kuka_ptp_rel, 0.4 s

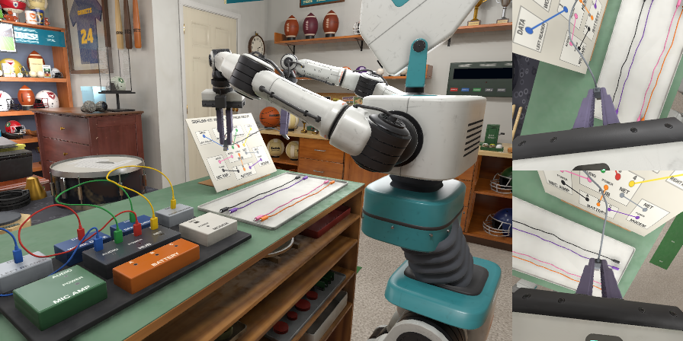R joints 112 19 -96 47 -76 102 8, 604 -197 216, 5 2 -100, 36 -93 0, 14. L joints 115 14 -106 48 -61 87 -25, 620 101 210, 13 -19 -97, -85 -52 -2, 14. Torso joints 335. Base. Camera -206 886 380, 64 -73 -23, -75 -66 1

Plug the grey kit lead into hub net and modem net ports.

R: PTP_REL {A1 2.04, A2 0.91, A3 -1.18, A4 4.36, A5 1.03, A6 -2.57, A7 13.24}
R: GRIP(0.0)
L: PTP_REL {A1 0.75, A2 2.33, A3 1.17, A4 3.77, A5 0.18, A6 -5.34, A7 6.04}
L: GRIP(0.0)
